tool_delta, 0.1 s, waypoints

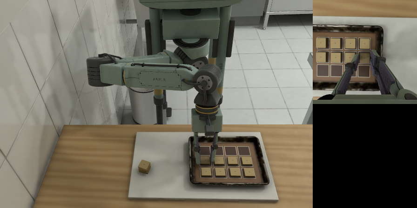R 108 731 547, -1 95 -33, -100 0 4, 31. Camera 772, -4 68 73, 100 6 0

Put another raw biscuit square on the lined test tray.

R513520465500501501500
